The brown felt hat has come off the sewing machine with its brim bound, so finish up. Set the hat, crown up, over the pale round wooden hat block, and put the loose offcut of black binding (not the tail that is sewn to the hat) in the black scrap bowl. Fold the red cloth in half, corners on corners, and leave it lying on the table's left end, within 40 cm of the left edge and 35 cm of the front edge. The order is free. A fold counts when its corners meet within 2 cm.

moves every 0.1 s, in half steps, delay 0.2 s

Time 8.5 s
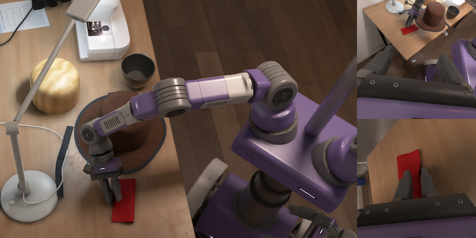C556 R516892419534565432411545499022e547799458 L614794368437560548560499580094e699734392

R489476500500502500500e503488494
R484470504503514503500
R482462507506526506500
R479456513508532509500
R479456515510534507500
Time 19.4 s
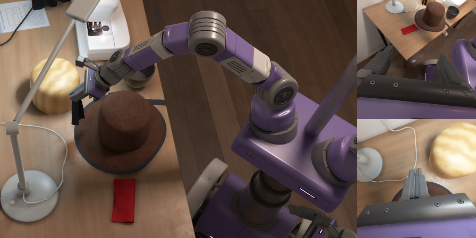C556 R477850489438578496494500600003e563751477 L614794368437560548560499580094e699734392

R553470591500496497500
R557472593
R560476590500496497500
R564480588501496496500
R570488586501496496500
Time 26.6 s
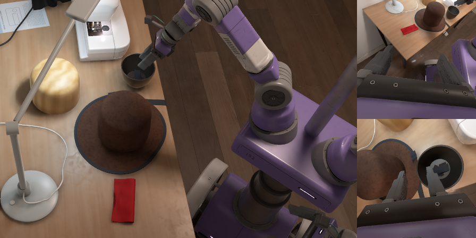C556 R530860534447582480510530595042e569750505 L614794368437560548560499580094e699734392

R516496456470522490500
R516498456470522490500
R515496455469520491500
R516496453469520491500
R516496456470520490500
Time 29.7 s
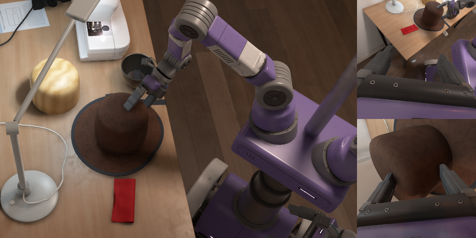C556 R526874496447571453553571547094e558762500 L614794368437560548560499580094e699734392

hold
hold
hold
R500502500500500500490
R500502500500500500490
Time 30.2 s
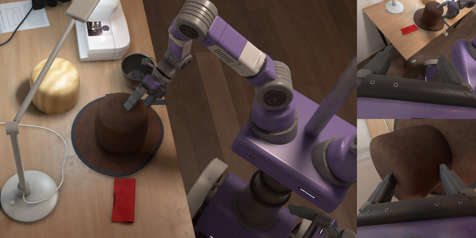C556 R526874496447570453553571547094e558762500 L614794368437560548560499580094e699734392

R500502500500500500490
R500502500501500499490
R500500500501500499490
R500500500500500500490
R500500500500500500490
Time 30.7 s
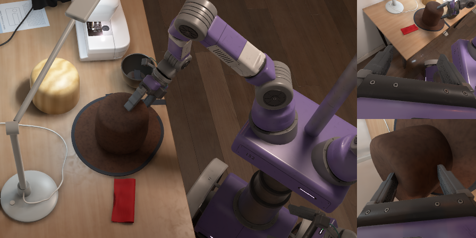C556 R526874496447570453552571547085e558762500 L614794368437560548560499580094e699734392

hold
R500500500500500500490
R501500501500500500490
R500502500500500500490
hold
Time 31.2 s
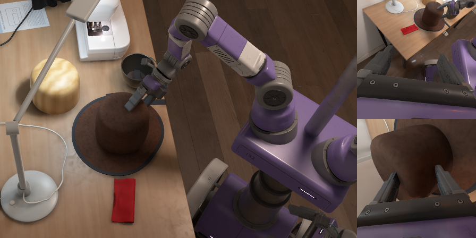C556 R526874496447571453553571547077e558762500 L614794368437560548560499580094e699734392

R500500500500500500490
R500500500500500500490
R500500500500500500490
R500500500501500499490
R500502500501500499490
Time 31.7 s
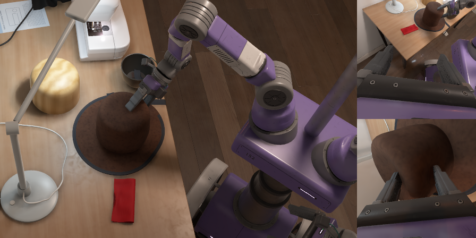C556 R526874496447570453553571547065e558762500 L614794368437560548560499580094e699734392

R500502500500500500490
R500502500500500500490
R501502501500500500490
R501502501500500500490
R501502501501500499490
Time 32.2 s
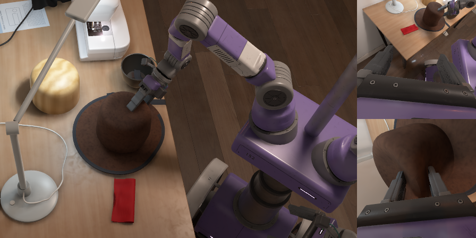C556 R526874496447570453552571547048e558761500 L614794368437560548560499580094e699734392

R500502500501500499490
R500502500500500500490
R500502500500500500490
R500502500500500500490
R500500500501500499490
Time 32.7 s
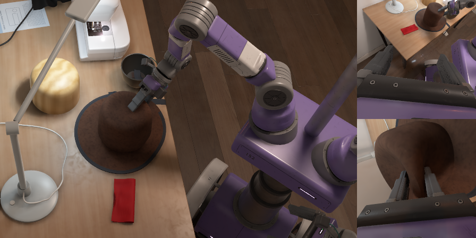C556 R526874496447570453552571547035e558762500 L614794368437560548560499580094e699734392

R500500500501500499490
R500500500500500500490
R501502501500502500490
R501500501501502499490
R500500500500500497490
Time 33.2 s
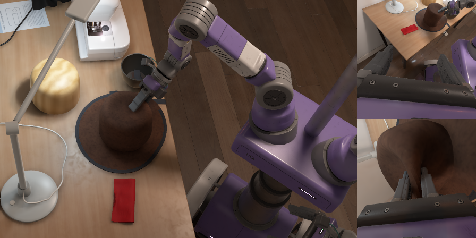C556 R526874495447570453552571547022e558762500 L614794368437560548560499580094e699734392

R500500500500500500490
R500502500500500500490
R500502500501500499491
R500500500501500499491
R500500500500500500492
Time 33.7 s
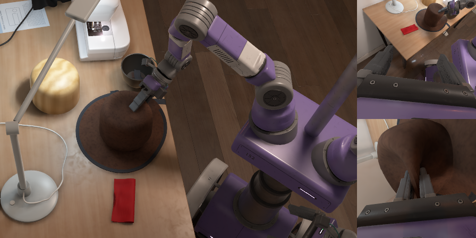C556 R526874496447570453553571546017e558762500 L614794368437560548560499580094e699734392

hold
hold
R500500500501500499500
hold
hold
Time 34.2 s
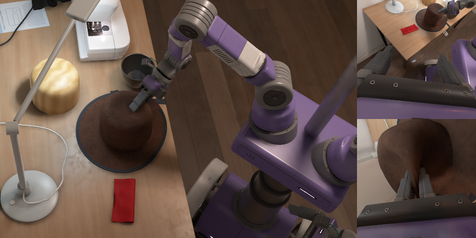C556 R526874496447570453552571546016e558762500 L614794368437560548560499580094e699734392

hold
hold
R499478499497500503500
R497452497494500506500
R494424494490500510500
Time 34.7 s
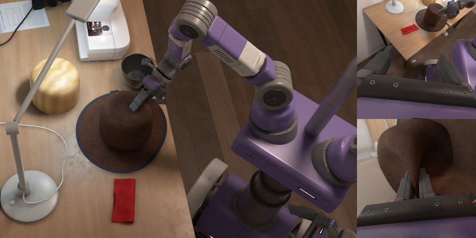C556 R526874495447570453553571547016e558762500 L614794368437560548560499580094e699734392

R492408491489500514500
R482402493487502515500
R470404498486504517500
R456408504486506517500
R445414509486510517500
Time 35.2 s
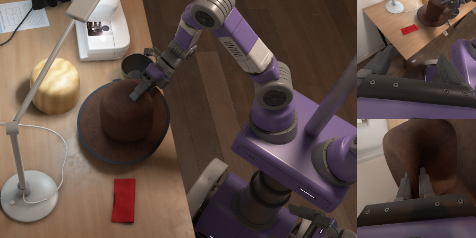C556 R524855494440561448546579540016e569748501 L614794368437560548560499580094e699734392

R433424515487512515500
R425438523489512514500
R418462533491510511500
R413482540494508506500
R412496544497508503500
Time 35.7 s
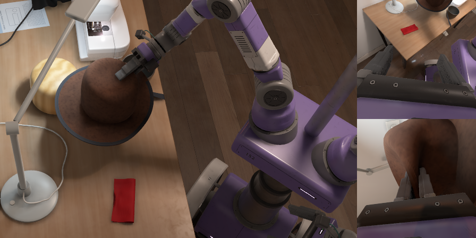C556 R508833498428546448537589527016e576742501 L614794368437560548560499580094e699734392

R412502547499508504500
R416506551499508504500
R420508559499508504500
R426508561
R433506563499506504500
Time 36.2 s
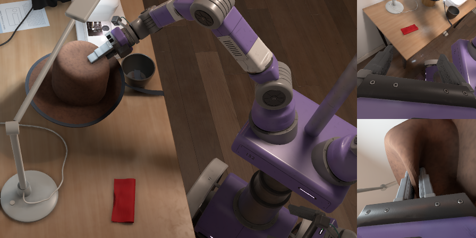C556 R486832510423542451535591522016e566752503 L614794368437560548560499580094e699734392

R446504556497506503500e472552514
R461504543499506501500
R479502524
hold
hold
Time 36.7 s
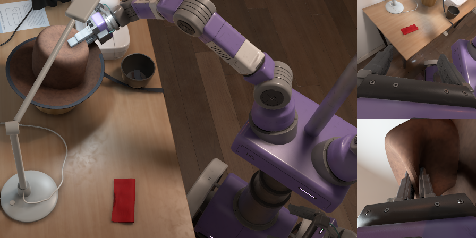C556 R470833524421540454534592519016e557766507 L614794368437560548560499580094e699734392

hold
hold
hold
hold
hold
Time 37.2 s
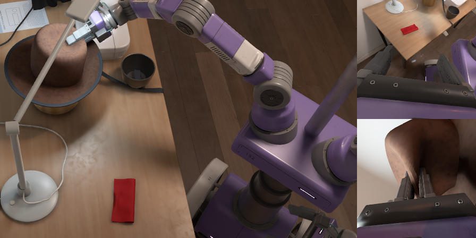C556 R469834525420540454535592519016e557767507 L614794368437560548560499580094e699734392

hold
hold
hold
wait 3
R496518499
R492536497
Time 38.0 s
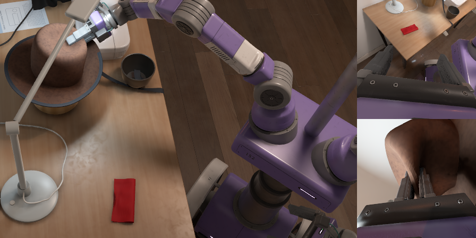C556 R469834525420540454534592519016e557767508 L614794368437560548560499580094e699734392

R492550497
R494552500
R497552500
R500550500500502503500
R500548500
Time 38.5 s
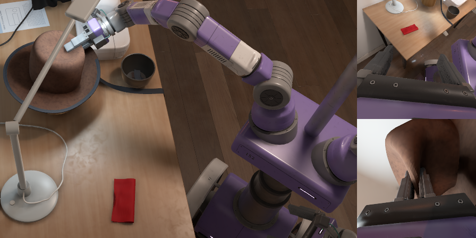C556 R467843525420540454534592519016e554774509 L614794368437560548560499580094e699734392

R500544500
R500536500
R501530499499500499500
R501518499
hold
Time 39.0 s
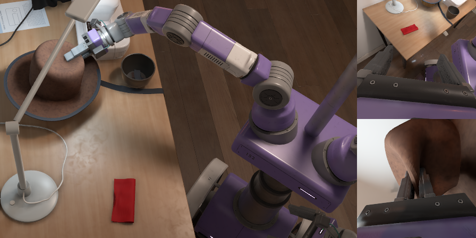C556 R467855525419538455533592519016e552782511 L614794368437560548560499580094e699734392

R499508499
hold
hold
R500506497
R500506497501500499527
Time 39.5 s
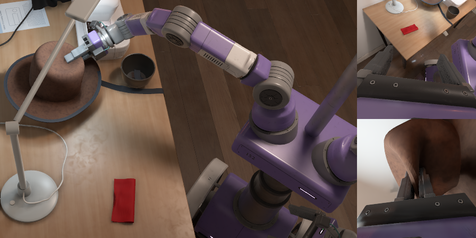C556 R467856525419538455533592519015e552783511 L614794368437560548560499580094e699734392

R500504497
R500500497
R500496497
R496494496
R496496496
R496498496497498500497
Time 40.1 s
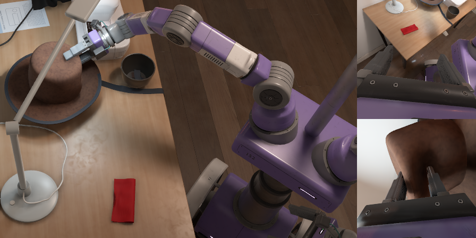C556 R468855526420539455534592520045e552782511 L614794368437560548560499580094e699734392

hold
R496498496499500501500
hold
hold
hold
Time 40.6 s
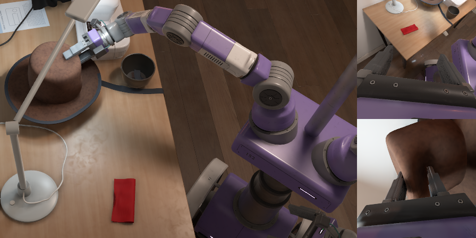C556 R468855526420540455535592520044e552782511 L614794368437560548560499580094e699734392

R501494499499500501540
R508488503499500501540
R520482509499500501540
R532474516499500501540
R549468525499500501537e514468506
R559462532
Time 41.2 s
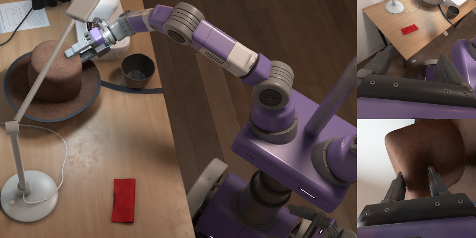C556 R470853527420540455535592519057e553779511 L614794368437560548560499580094e699734392

R565460526
R568460523
R571462521500498500500
R568464520
R556470518
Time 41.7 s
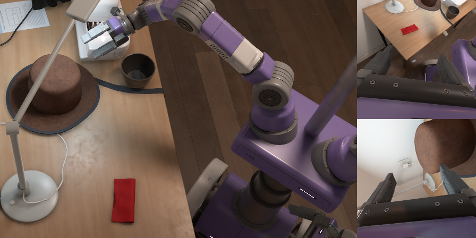C556 R485843533420539455534592519094e559768513 L614794368437560548560499580094e699734392

R544476513
R525486506
hold
hold
hold
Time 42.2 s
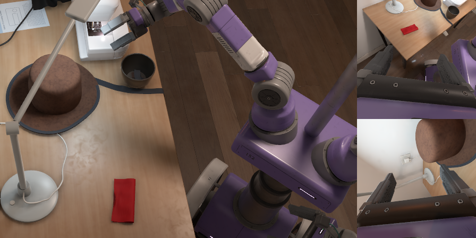C556 R499836537420539455534592519094e565760514 L614794368437560548560499580094e699734392

hold
hold
hold
hold
hold
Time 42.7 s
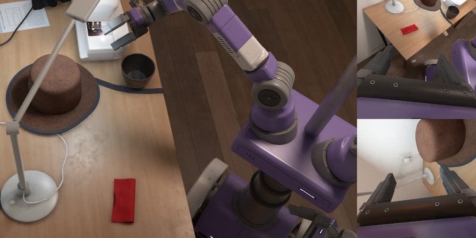C556 R499836537420539454534592519094e565760514 L614794368437560548560499580094e699734392

hold
hold
hold
hold
hold
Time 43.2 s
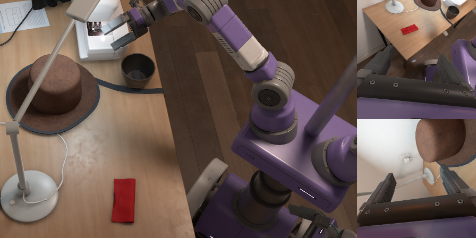C556 R499836537420539454534592519094e565760514 L614794368437560548560499580094e699734392

done
